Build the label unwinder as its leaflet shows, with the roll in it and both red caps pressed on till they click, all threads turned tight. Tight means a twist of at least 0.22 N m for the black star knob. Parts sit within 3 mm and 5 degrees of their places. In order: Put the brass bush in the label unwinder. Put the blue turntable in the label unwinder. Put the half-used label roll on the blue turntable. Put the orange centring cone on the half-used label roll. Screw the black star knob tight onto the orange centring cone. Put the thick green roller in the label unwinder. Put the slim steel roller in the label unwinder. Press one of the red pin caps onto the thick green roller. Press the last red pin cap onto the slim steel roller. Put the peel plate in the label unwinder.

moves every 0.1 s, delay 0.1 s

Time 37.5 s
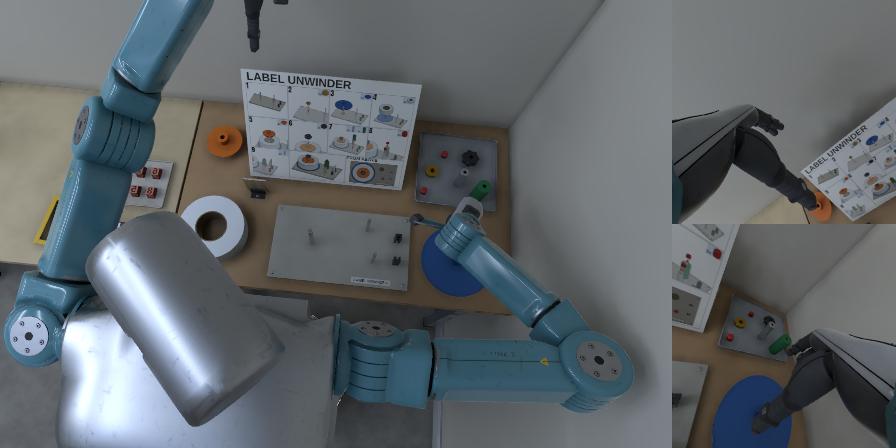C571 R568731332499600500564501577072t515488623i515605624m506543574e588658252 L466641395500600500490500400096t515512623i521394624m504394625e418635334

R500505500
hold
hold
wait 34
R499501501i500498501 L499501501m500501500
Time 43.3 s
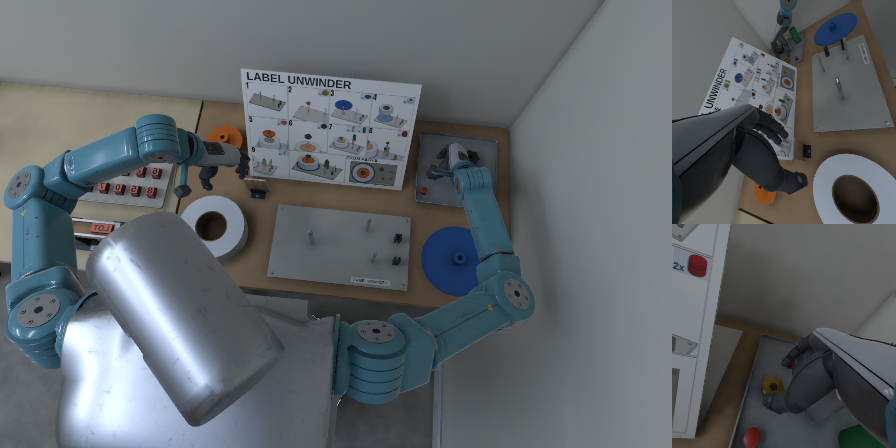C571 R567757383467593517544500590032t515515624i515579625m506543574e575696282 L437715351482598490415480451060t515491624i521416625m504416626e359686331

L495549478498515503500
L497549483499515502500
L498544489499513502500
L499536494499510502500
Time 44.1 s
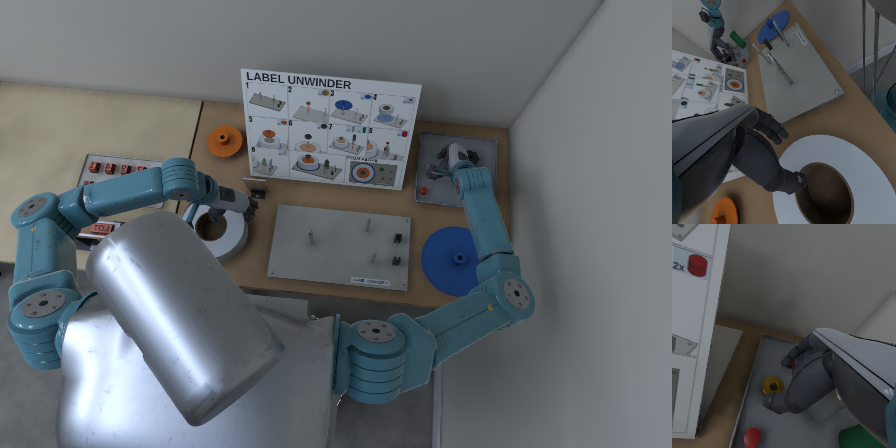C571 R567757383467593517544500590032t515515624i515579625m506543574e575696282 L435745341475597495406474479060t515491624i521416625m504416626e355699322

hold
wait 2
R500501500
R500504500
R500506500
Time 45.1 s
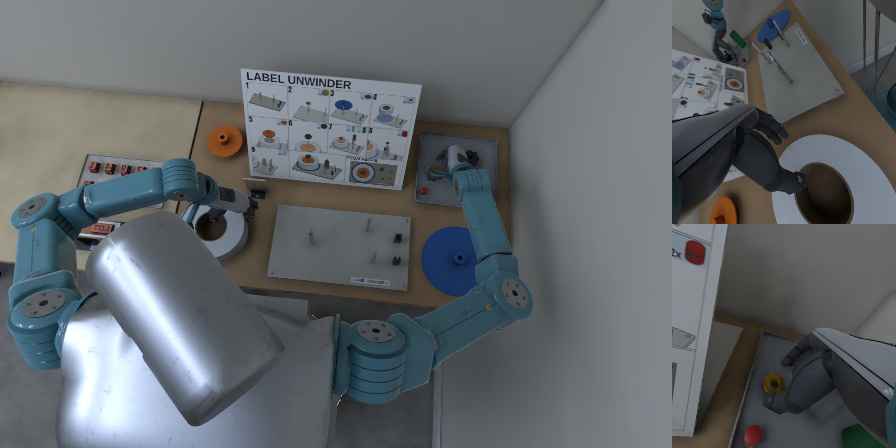C571 R567759382467593517544500590032t515515624i515579625m506543574e574697282 L435745341475597495406474479060t515491624i521416625m504416626e355699322

R500506500
R500506499500500500500
R500506500
R500506500
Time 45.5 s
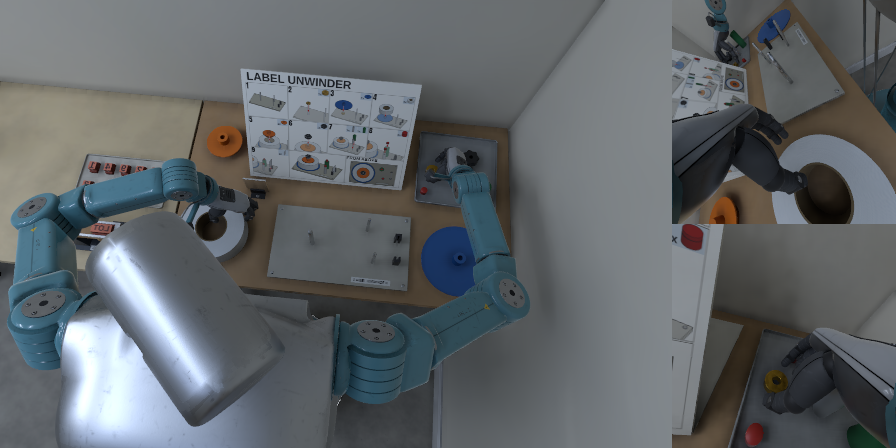C571 R567762382466593517544500590032t515515624i515579625m506543574e573698282 L435745341475597495406474479060t515491624i521416625m504416626e355699322

R500506500
R500506500
R500500500
hold
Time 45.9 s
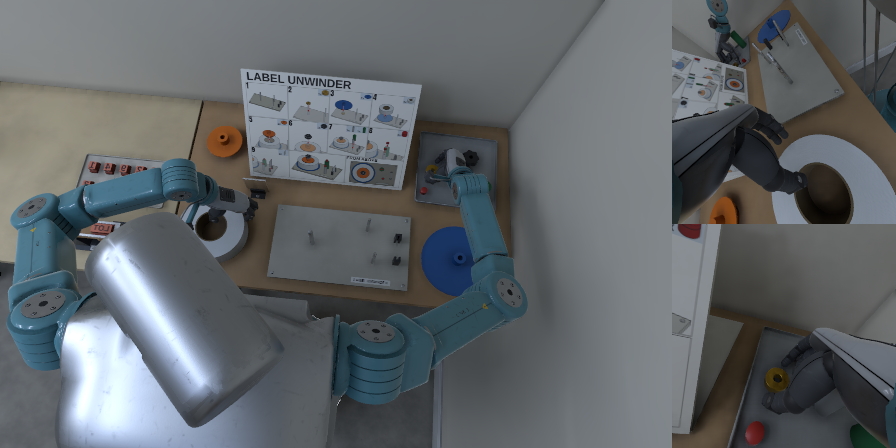C571 R567763383466592517544499590032t516514624i515579625m506543574e573698283 L435745341475597495406475479060t515491624i521416625m504416626e355699322

hold
hold
hold
hold
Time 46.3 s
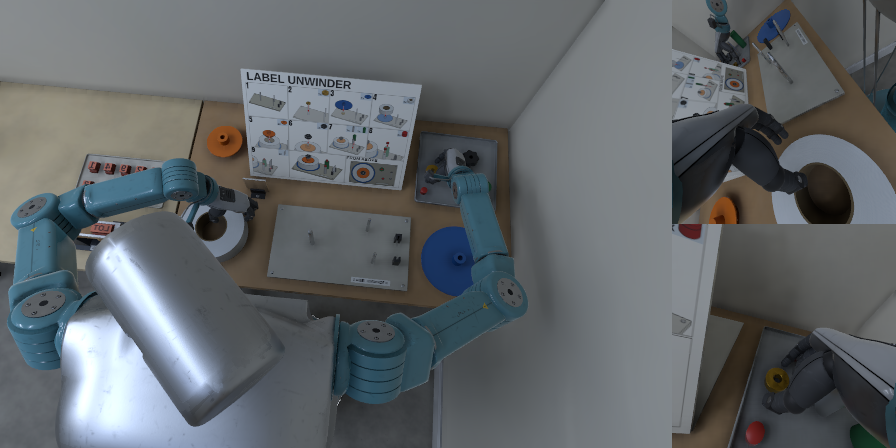C571 R567763383466593517544500590032t515514624i515579625m506543574e573698283 L435745341475597495406475479060t515491624i521416625m504416626e355699322

Rt499504500i500497500
Rt499505500i500496500
Rt500505500i500495500
Rt500504500
Rt500504500i500496500
Rt500504500
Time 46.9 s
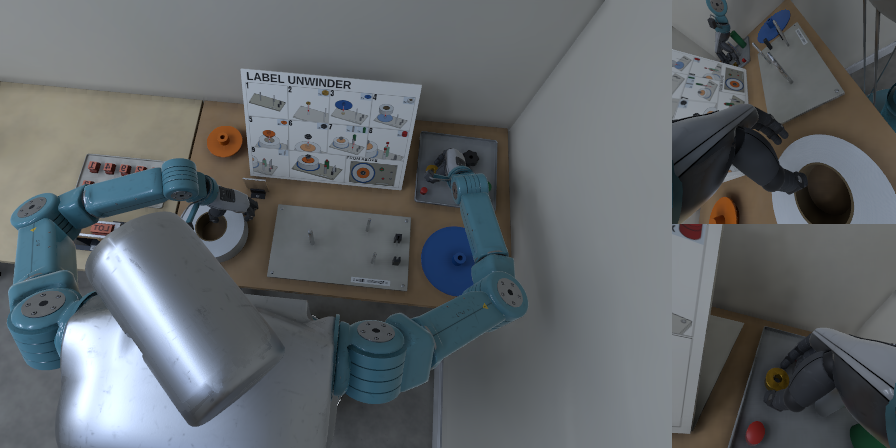C571 R567763383466593517544500590026t515519624i515575625m506543574e573698283 L435745341475597495406475479060t515491624i521416625m504416626e355699322

Rt500504500i500497501
Rt500504500i500496501
Rt499504500i500496500
Rt499504500i500494500
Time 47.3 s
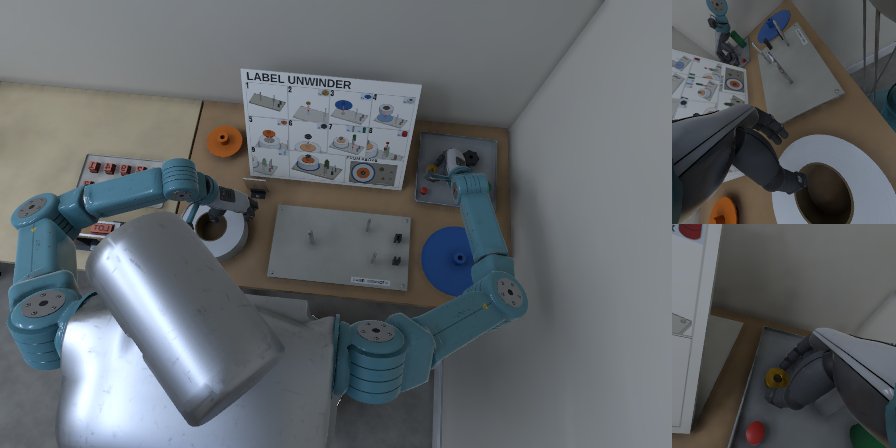C571 R567763383466593517544500590021t516522624i515572626m506543574e573698283 L435745341475597495406475479060t515491624i521416625m504416626e355699322

Rt499500500i500494500
Rt500505499i501495499
Rt501512497i502488496m500500498
Rt501518495i502485495m500500497
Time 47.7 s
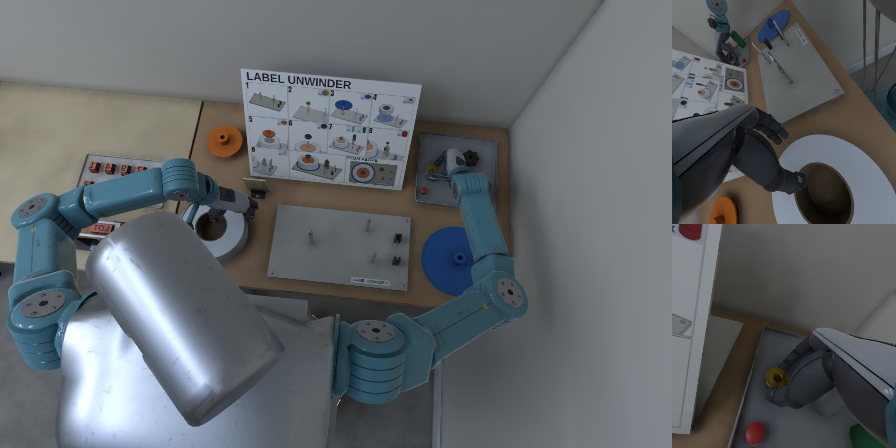C571 R567763383466593517544500590018t515523625i515568626m506543574e573698283 L435745341475597495406475479060t515491624i521416625m504416626e355699322

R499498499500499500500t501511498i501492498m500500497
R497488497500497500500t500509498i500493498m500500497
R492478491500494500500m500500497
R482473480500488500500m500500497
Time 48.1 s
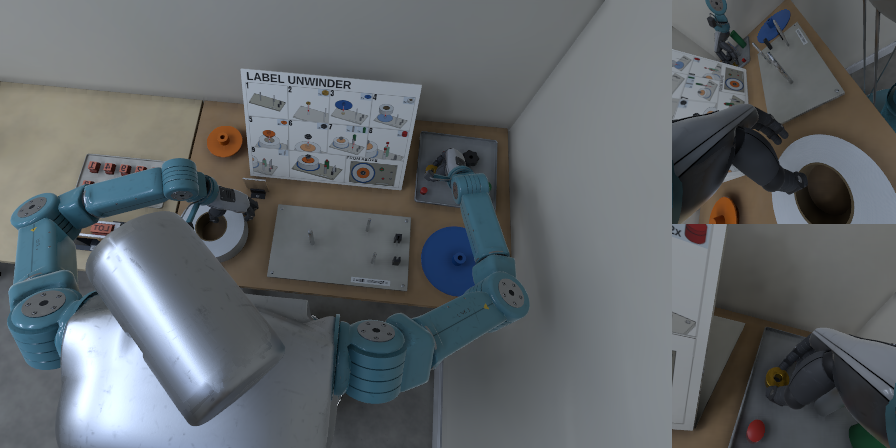C571 R566760382466593516541500591016t515525624i515568625m506544570e575696280 L435745341475597495406474479060t515491624i521416625m504416626e355699322

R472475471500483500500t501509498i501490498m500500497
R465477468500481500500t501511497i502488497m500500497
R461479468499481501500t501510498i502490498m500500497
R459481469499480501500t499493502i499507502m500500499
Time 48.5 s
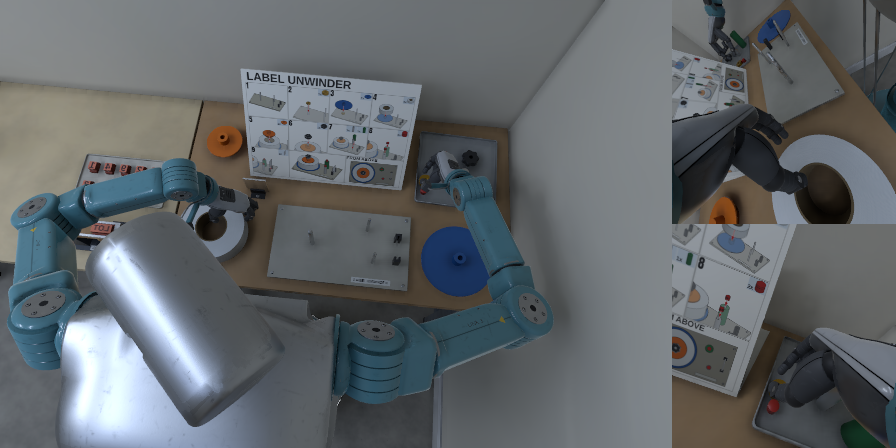C571 R556750371464593509522499597004t516532622i516560623m506543567e580690273 L435745341475597495406475479060t515491624i521416625m504416626e355699322

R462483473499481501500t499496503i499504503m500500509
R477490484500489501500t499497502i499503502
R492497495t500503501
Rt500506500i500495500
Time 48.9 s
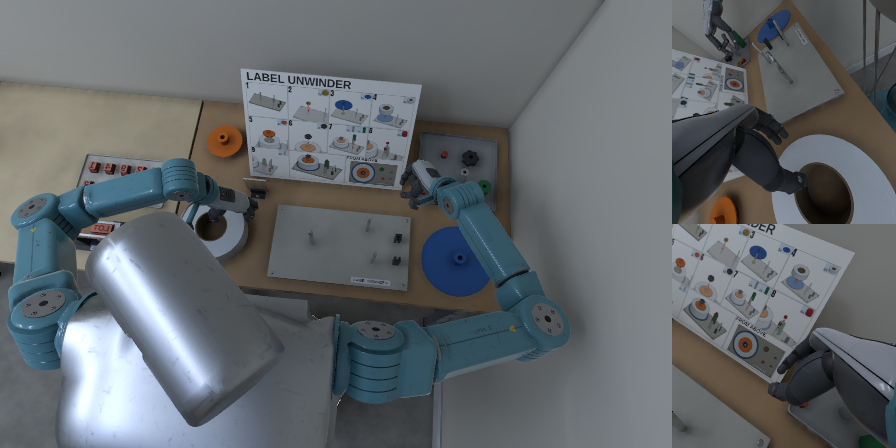C571 R542744361463593500499499600007t515530624i516562625m506543572e583685269 L435745341475597495406475479060t515491624i521416625m504416626e355699322

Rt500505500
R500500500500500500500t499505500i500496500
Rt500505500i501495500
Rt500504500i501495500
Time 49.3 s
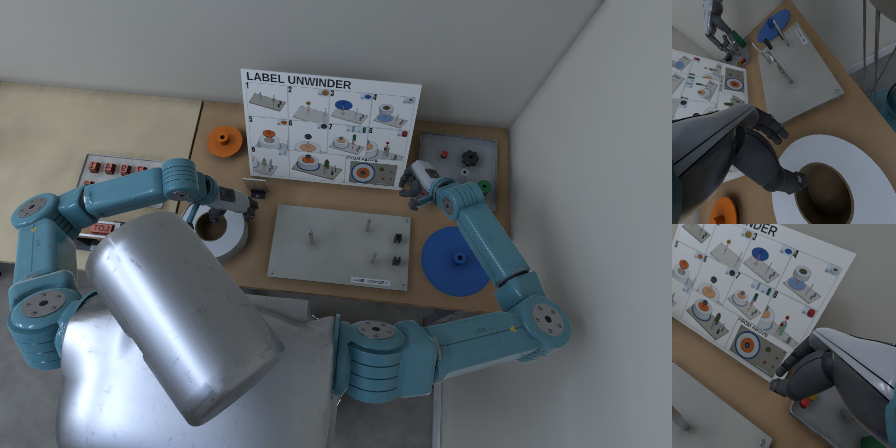C571 R542744361462593500499499600000t515536624i516558625m506543574e583685269 L435745341475597495406474479060t515491624i521416625m504416626e355699322

Rt500505500i501495500
R502501501500499500500t500495500i499505500
R509503504500496500500t500489500i499512500
R518506510500493500500t500483500i499517500
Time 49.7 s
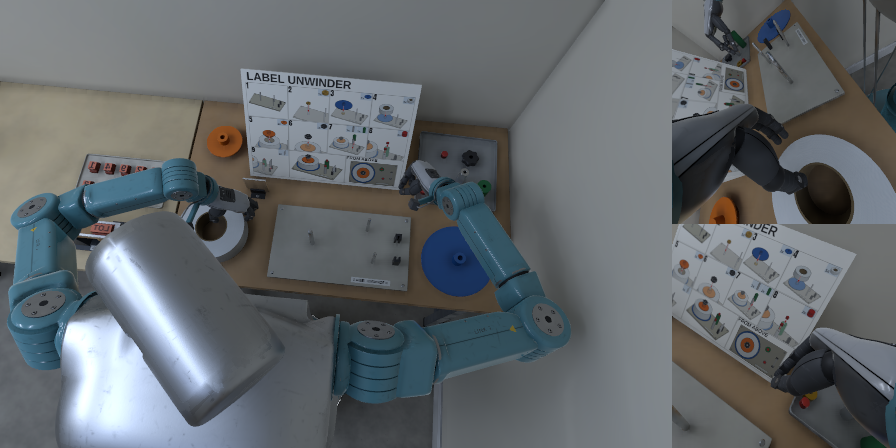C571 R542744361462593500497499600000t515538625i516555626m506543574e583685269 L435745341475597495406475479060t515491624i521416625m504416626e355699322

R528511518500489499500t500481500i499518500
R534515524500485499500i499513500
R533515526500484500500
R530514524500485500500
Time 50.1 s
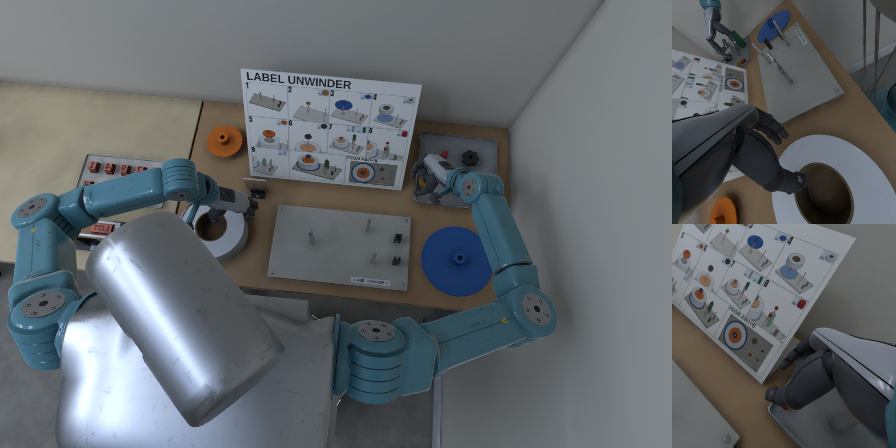C571 R553748367463593494483500599024t515520625i515574626m506544575e579690276 L435745341475597495406474479060t515491624i521416625m504416626e355699322

R523515519500488499500
R515516513500491499500
R508513506500495499500
R503508502
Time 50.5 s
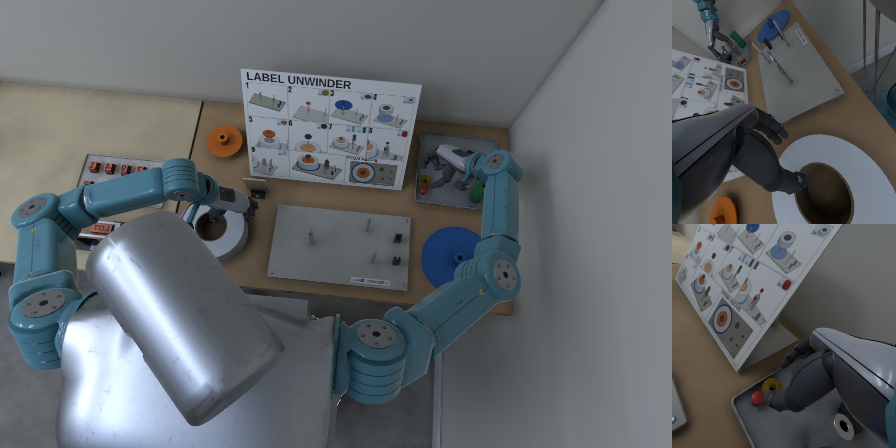C571 R562754375464592487465499594028t515517625i515576626m506544575e569695294 L435745341475597495406474479060t515491624i521416625m504416626e355699322

R502505500
hold
hold
hold
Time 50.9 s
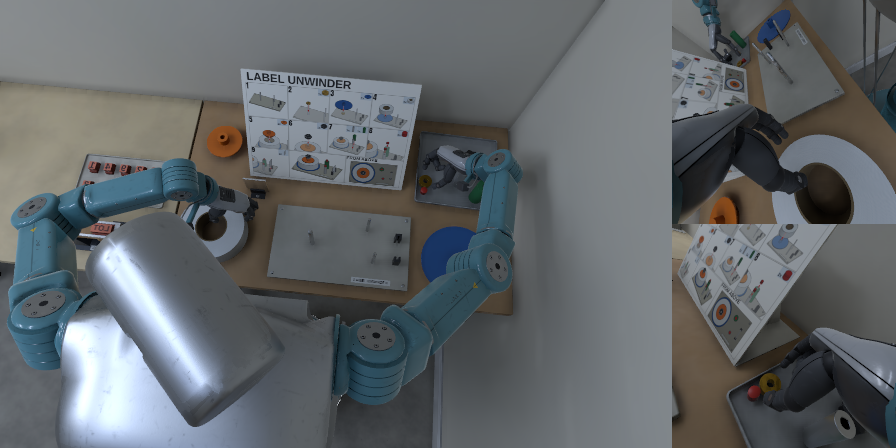C571 R563757376465593487464500593028t515517625i515576626m506544575e567696297 L435745341475597495406475479060t515491624i521416625m504416626e355699322

hold
R498504499
R496508499
R496513499
R498515499500500499500
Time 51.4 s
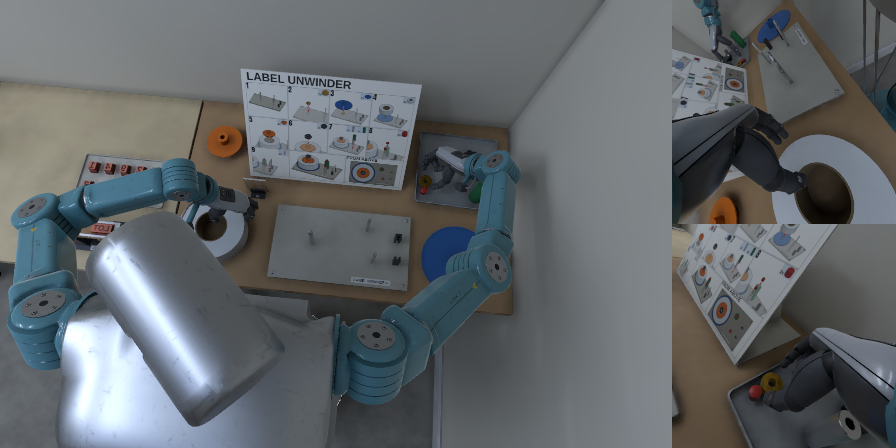C571 R562758375465593487464500593028t515517625i515576626m506544575e566696296 L435745341475597495406475479060t515491624i521416625m504416626e355699322

R499512500
R500506500
R500502500
hold
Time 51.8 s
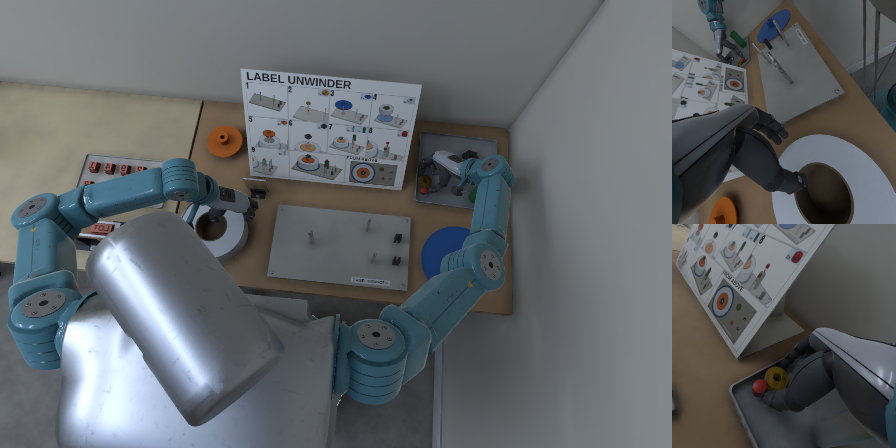C571 R562763375465593487464500593028t515517625i515576626m506544575e564698297 L435745341475597495406474479060t515491624i521416625m504416626e355699322

hold
Rt500504500i500496500
Rt500506500i500494500
Ri500494500
Rt499506500i500493500
Rt499505500i500493500
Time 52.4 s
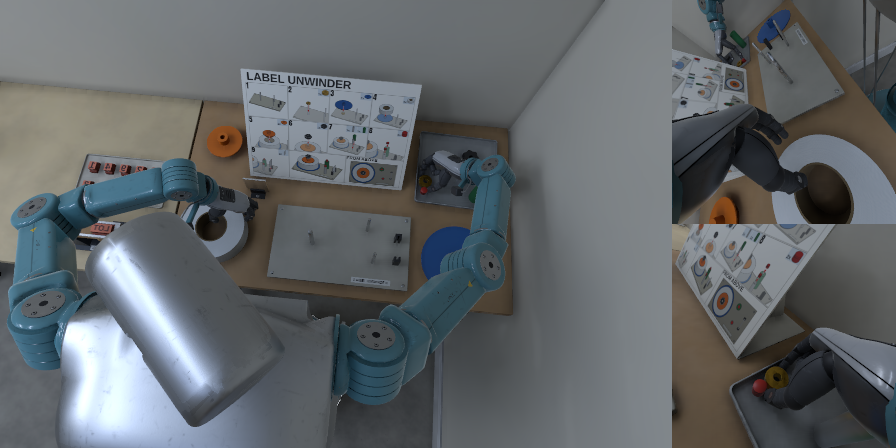C571 R562763375466593487464500593022t516521625i515572626m506543574e564698297 L435745341475597495406475479060t515491624i521416625m504416626e355699322

Rt499505500i500496500
Rt500504499i501494499
Rt501512497i502487496m500500497
Rt501519495i503480494
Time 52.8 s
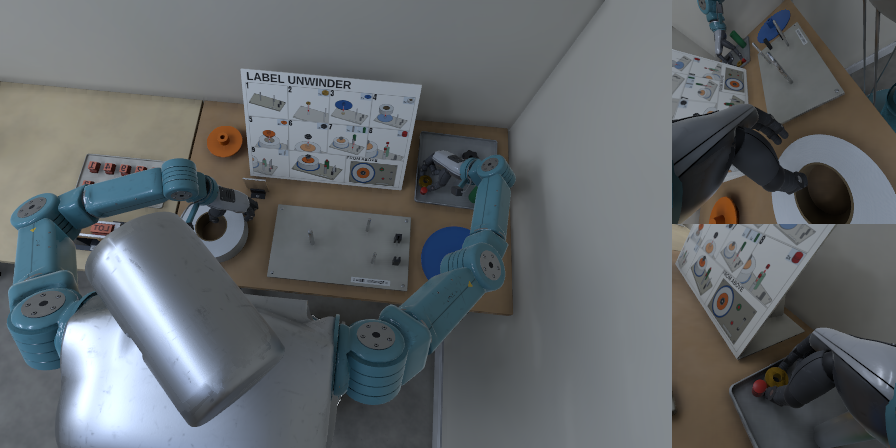C571 R562763375466593487464500593018t516523625i515569626m506543574e564698297 L435745341475597495406475479060t515491624i521416625m504416626e355699322

Rt501521494i503480493m500500497
R499499500t501521494i502480494m500500497
R498489500500498500500m500500497
R496477498500497500500t501518495i502483495m500500497
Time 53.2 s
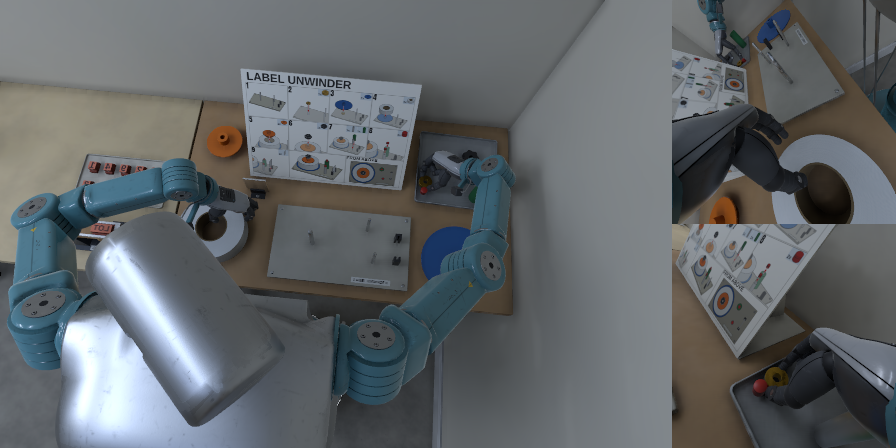C571 R561762375466593486463500593016t516524624i515567625m506544570e565698297 L435745341475597495406474479060t515491624i521416625m504416626e355699322

R486468489500494500500t500511497i502489497m500500497
R473466478500491501500t500510498m500500497
R463469472500489501500t500513497i501487497m500500497e522489471
R458475470499488501500t501515496i502486496m500500497e518488476
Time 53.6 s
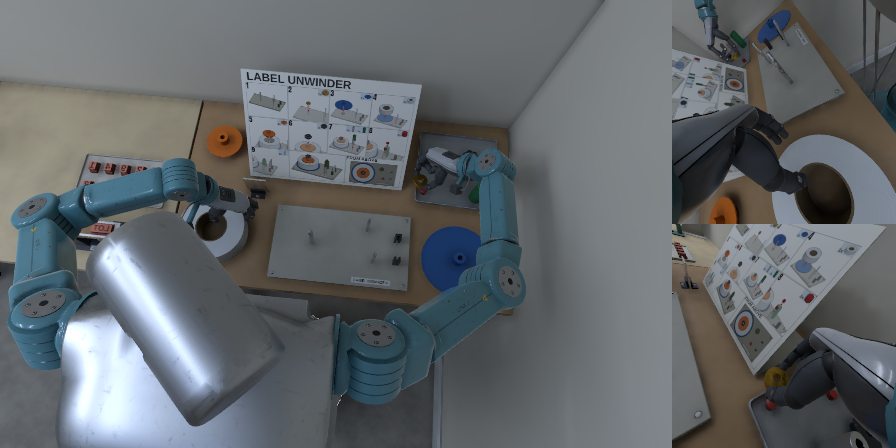C571 R552748367468593482452500588017t516524624i515567625m506544566e574694286 L435745341475597495406475479060t515491624i521416625m504416626e355699322

R455479470499488501500t501517496i503484496m500500497
R454482471499488501500t501519495i503482495m500501498
R454483472500488501500t501521495i503480494
R453484472500489501500m500501499
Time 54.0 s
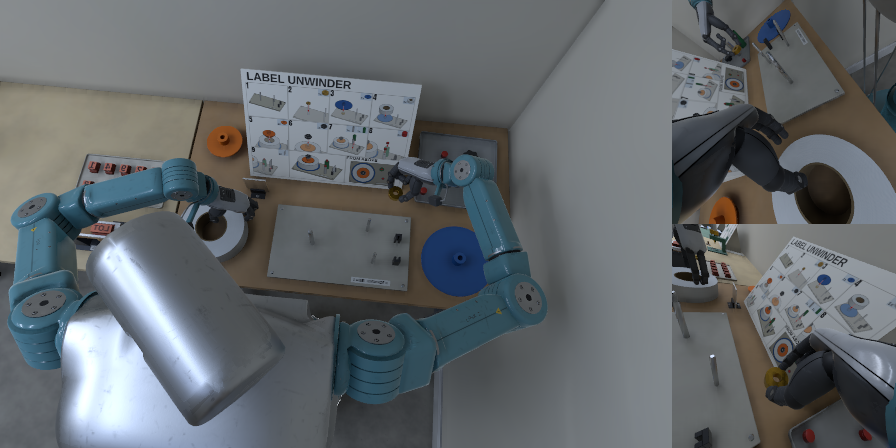C571 R535741356471593477439501580017t516524624i516567626m506544563e578691280 L435745341475597495406474479060t515491624i521416625m504416626e355699322

R451484473500489501500
R451485474499488501500t501520494
R451486475499488501500
R451487476500489501500
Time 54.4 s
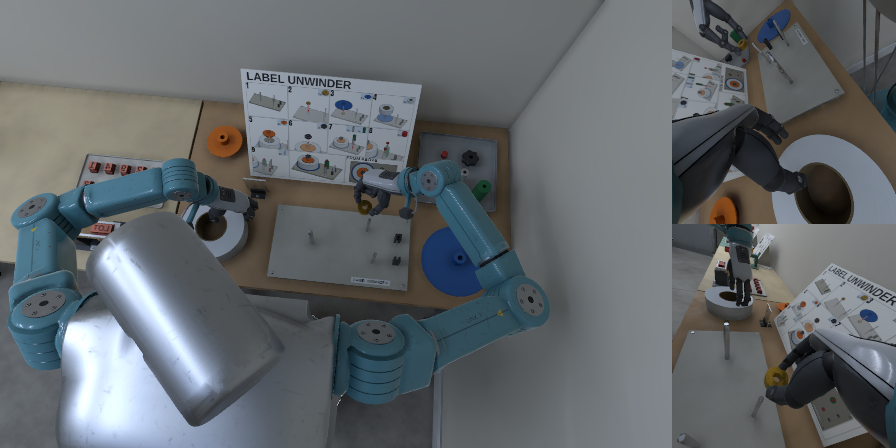C571 R515735345475593473427501568017t516525624i516568626m506545563e579690279 L435745341475597495406474479060t515491624i521416625m504416626e355699322

R450488476500489501500
R450489477499488501500
R455492481499490500500e485508522
R463497485500492500500
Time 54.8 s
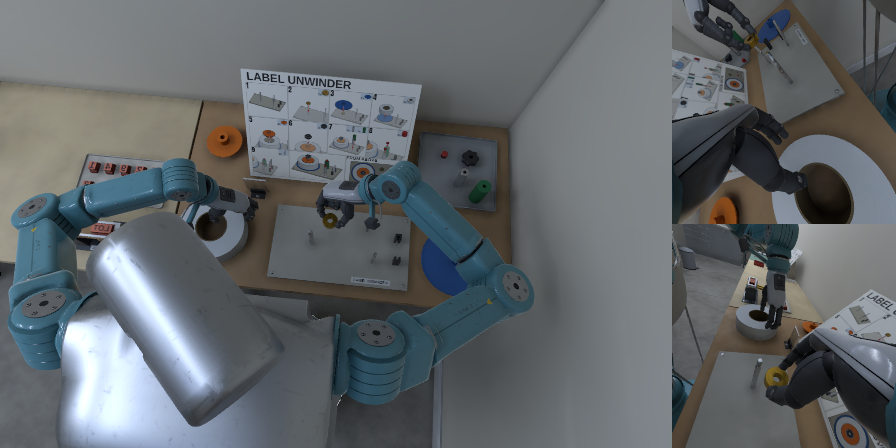C571 R494730334480593468417500555017t516525624i516568626m506545563e574694285 L435745341475597495406474479060t515491624i521416625m504416626e355699322

R477501491500495501500
R490504496500497501500
R498504499
R500503500
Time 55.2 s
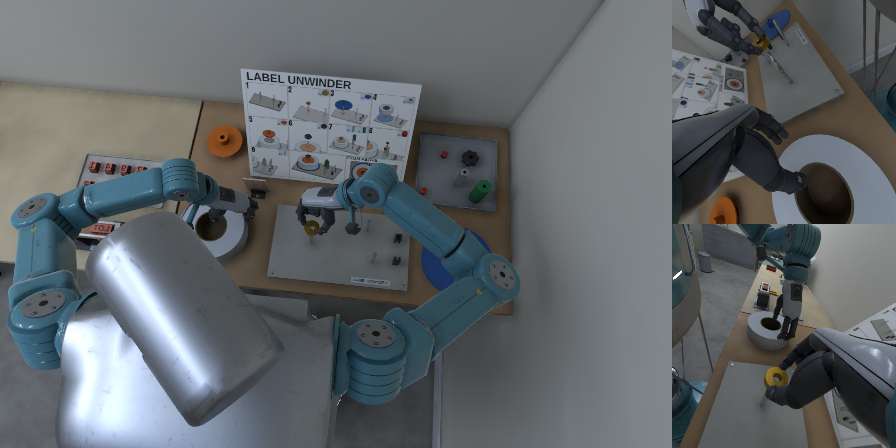C571 R485731331482593467413500549017t516525624i516568626m506545563e570697291 L435745341475597495406474479060t515491624i521416625m504416626e355699322

hold
hold
hold
R498502501
R495505501500500501500
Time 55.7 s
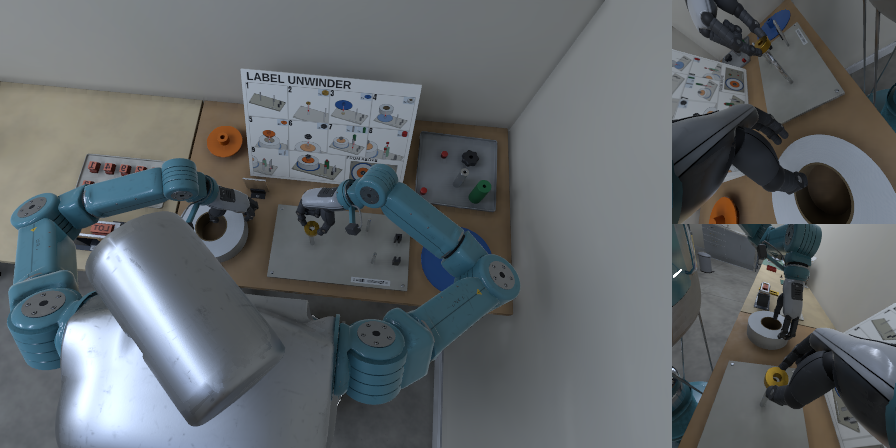C571 R485731331481593467413500550017t516525624i516568626m506545563e570697290 L435745341475597495406475479060t515491624i521416625m504416626e355699322

R496507501
R499509500
R500512500
R500517500
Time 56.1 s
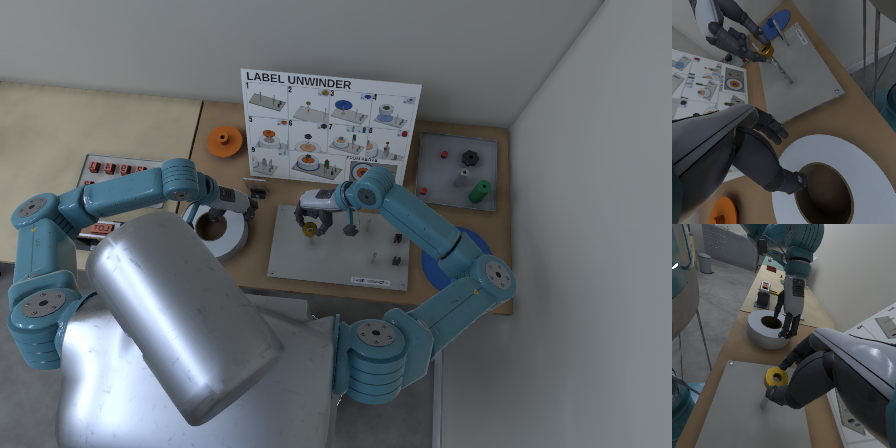C571 R484735332481592467413499549017t516525624i516568626m506545563e569699290 L435745341475597495406474479060t515491624i521416625m504416626e355699322

R500523500
R500528500t502520495
R500531500
R500532500
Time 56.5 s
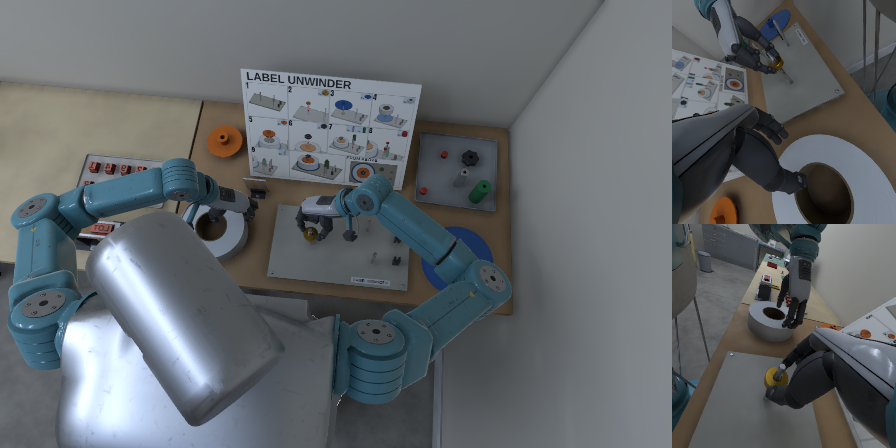C571 R484745332480592467413499549017t516525624i516568626m506545563e568702289 L435745341475597495406474479060t515491624i521416625m504416626e355699322

R500532500
R500530500
R500523500
R500515500
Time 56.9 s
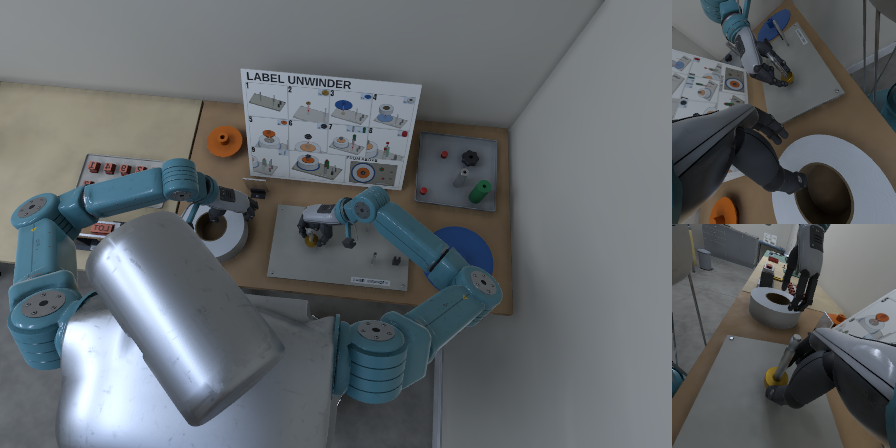C571 R484759331480592467413499549017t516525625i516568626m506545563e565708286 L435745341475597495406474479060t515491624i521416625m504416626e355699322

R500508500
R500505500
hold
hold
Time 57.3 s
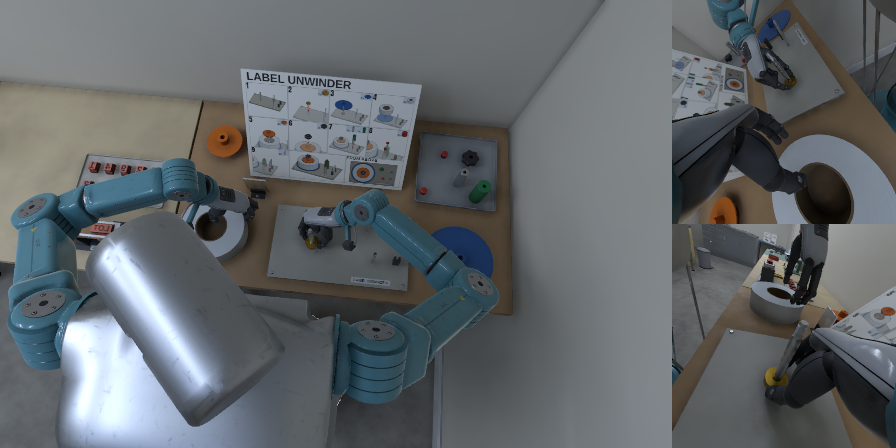C571 R484761332480592467413499550017t517525625i516567626m506545563e564708286 L435745341475597495406475479060t515491624i521416625m504416626e355699322

R500501499500501500500t501515496i502485496
R500501499500502500500t500505499i500495499
R500500499500503500500t500499500i500501500
R500499499499503500500t500499500i500501500
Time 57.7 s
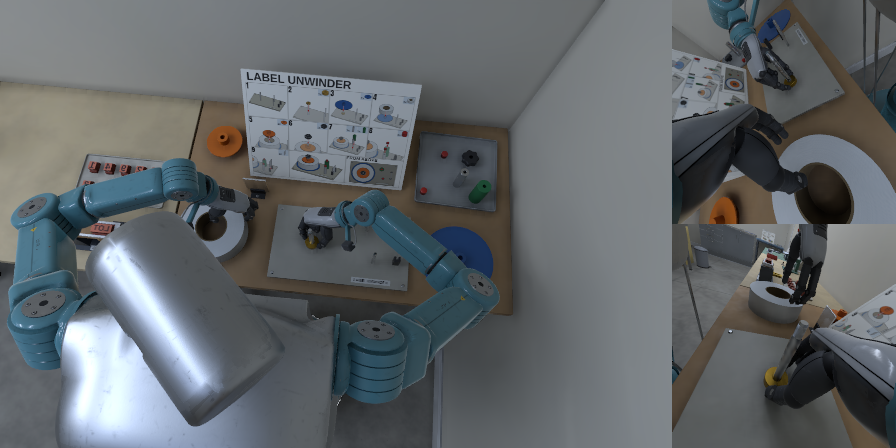C571 R484761332480593468414499552018t517523625i515569626m506545563e564708285 L435745341475597495406475479060t515491624i521416625m504416626e355699322

R501491500t500498500i500502500
R500483500500501500500t500498500i500502500
R500479500t500495500i500505500m500500502
R500481500t499490500i500510500m500499506
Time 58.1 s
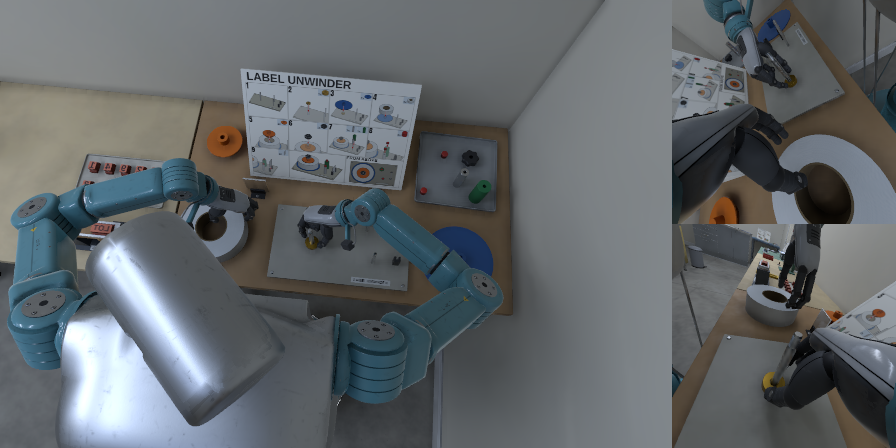C571 R484757332479592468415500553021t517522625i515571626m506545563e565707285 L435745341475597495406475479060t515491624i521416625m504416626e355699322

R500488500t499486500i500514500m500498507
Rt499483500i500517500m500499507
Rt499486500i500515500m500500506
hold
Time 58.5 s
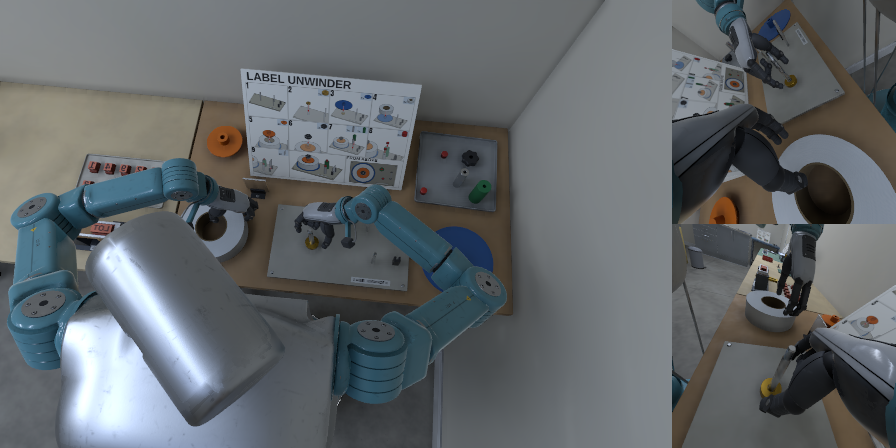C571 R484753331479592468415500553045t516506625i515588626m506543571e567705286 L435745341475597495406475479060t515491624i521416625m504416626e355699322

hold
Rm500500501
Rt500498500i500502500m500500505
Rt500495500i502506500m499503521
Rt500491499i504509499m498524542
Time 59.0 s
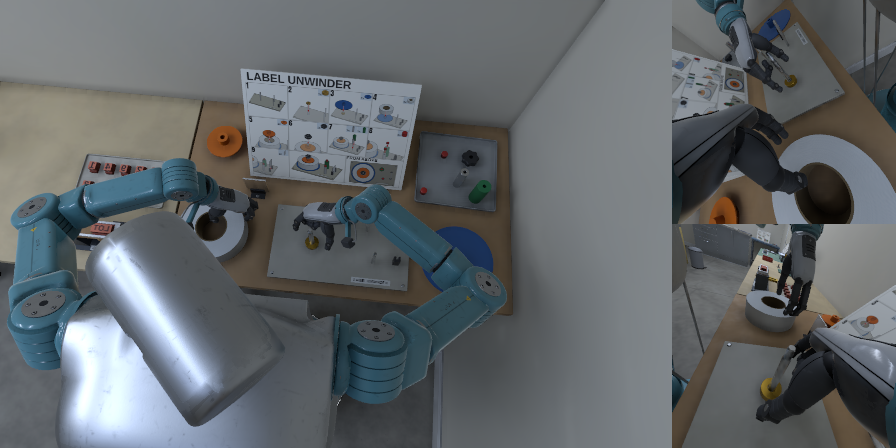C571 R484753331479592468415500553055t515499625i515595626m506543575e567705286 L435745341475597495406474479060t515491624i521416625m504416626e355699322

Rt500491498i505509498m498555545
Rt500493499m499553530
Ri502503499m500540509
Rm500518500
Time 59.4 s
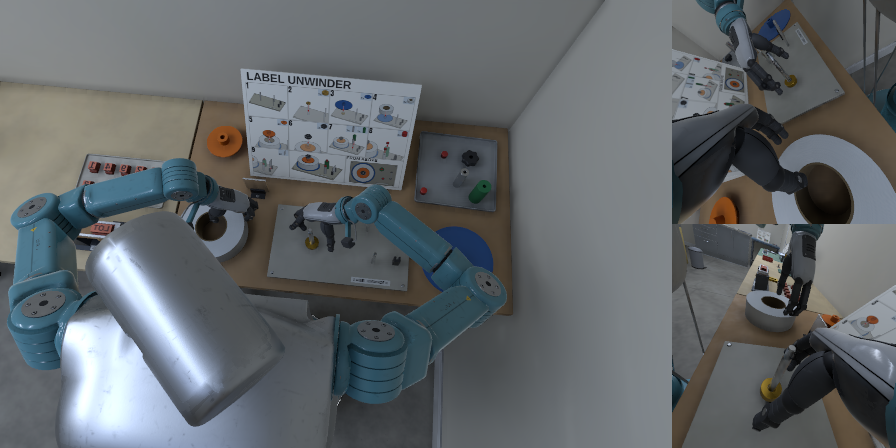C571 R484753331479592468415500553091t515489623i520603625m504588625e567705286 L435745341475597495406474479060t515491624i521416625m504416626e355699322

hold
R501498501t500502501i500498501m500496500
R503488503500497500500t500508501i500492500m500488500
R507478506500495500500t500511501i500489500m500488500
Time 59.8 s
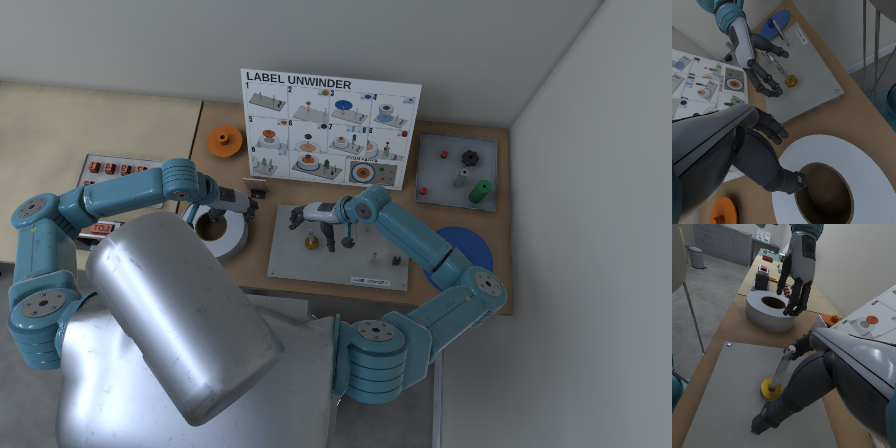C571 R484752332480592468415500553096t515489623i521603625m504602625e567705287 L435745341475597495406475479060t515491624i521416625m504416626e355699322

R519470512500492500500t500513501i500489500m500488500
R532467516500490500500t500510501i501489500m500488500
R543471516500489500500i500488500m500488500
R549479513500489500500t500503498i500489500m500488500
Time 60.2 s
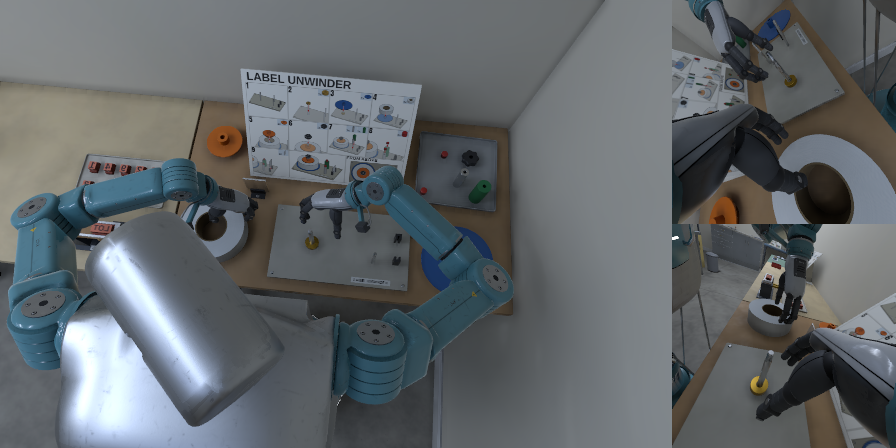C571 R492741336483593466410500544071t515503626i521590626m504588625e569700289 L435745341475597495406475479060t515491624i521416625m504416626e355699322

R553487509500489500500t500507499i500495500m500495500
R555492504499489500500t500509500i500495500m500496500e510484497
R555498499499489499500t500511500m500498500
R555502495500489499500t500502500i500497500m500497500
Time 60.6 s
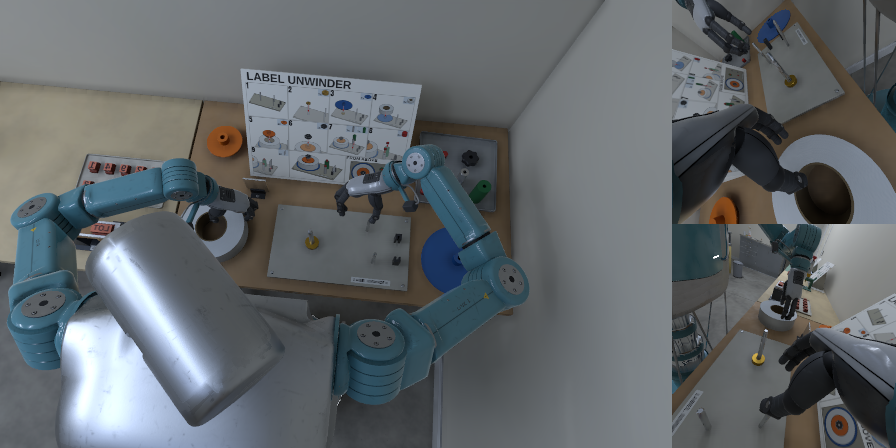C571 R517734340489592464404499527053t515510625i521579626m504578625e574691288 L435745341475597495406475479060t515491624i521416625m504416626e355699322

R555506492500489499500t500507499i500493499m500496499
R554509489500489499500t500502500i500499500m499500500
R553511486500489499500t500506500i500497500m500499500
R552513483500489499500t500501500i500503500m500502500
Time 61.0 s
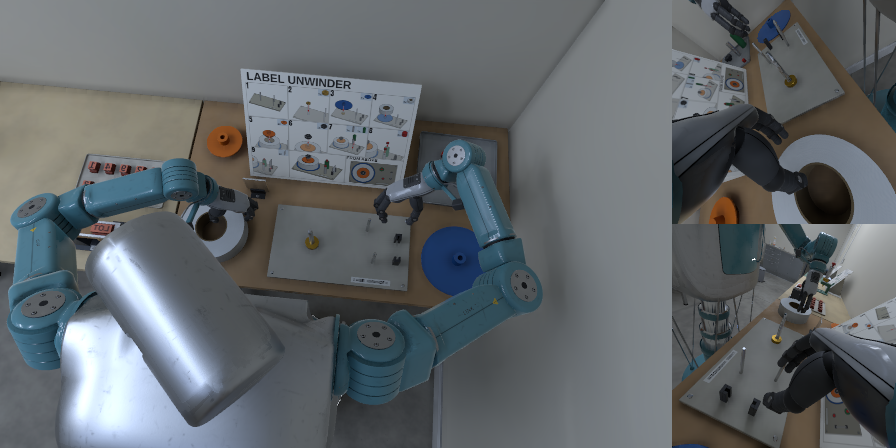C571 R538736337494593463401499513043t515516624i521573625m504575625e576689285 L435745341475597495406475479060t515491624i521416625m504416626e355699322

R551516481499489499500i500502500
R550518479499489499500m500501500
R548520478500489499500
R546521477500489499500
